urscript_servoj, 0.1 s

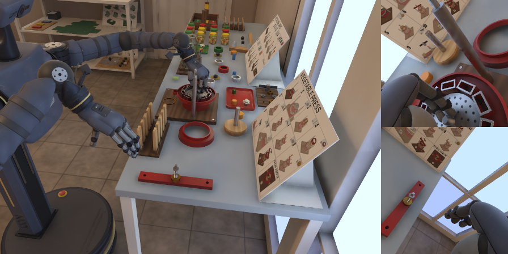R joints 98 61 -63 120 78 -98 55, 478 -248 203, 0 0 -100, 100 0 0, 96, tips 15 -12 123, 21 106 124, 4 106 125, -13 107 122, -28 104 102. L joints 88 55 -77 81 90 -64 -4, 643 301 85, 0 0 -100, -87 49 0, 9, tips 15 -31 124, 24 -54 125, 6 -55 125, -10 -43 56, -22 -42 51. Torso joints 580. Base. Camera 730 -795 689, -8 81 -59, 99 13 4
servoj([1.7057, 1.0610, -1.0991, 2.0989, 1.3698, -1.7064, 0.9671]) # right
rq_move(0) # right
set_thumb([0.015, -0.012, 0.123]) # right
set_index([0.021, 0.106, 0.124]) # right
set_middle([0.004, 0.106, 0.125]) # right
set_ring([-0.013, 0.107, 0.122]) # right
set_little([-0.028, 0.104, 0.102]) # right
servoj([1.5428, 0.9530, -1.3427, 1.4184, 1.5625, -1.1228, -0.0639]) # left
rq_move(232) # left
set_thumb([0.015, -0.031, 0.124]) # left
set_index([0.024, -0.054, 0.125]) # left
set_middle([0.006, -0.055, 0.125]) # left
set_ring([-0.010, -0.043, 0.056]) # left
set_little([-0.022, -0.042, 0.051]) # left
set_torso([0.580])
set_base([0.000, 0.000, 0.0000])

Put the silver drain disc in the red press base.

servoj([1.5455, 0.9520, -1.3411, 1.4172, 1.5630, -1.1264, -0.0640]) # left
rq_move(212) # left
set_thumb([0.015, -0.027, 0.124]) # left
set_index([0.024, -0.058, 0.125]) # left
set_middle([0.006, -0.060, 0.125]) # left
set_little([-0.021, -0.042, 0.051]) # left
set_base([0.000, 0.000, 0.0005])
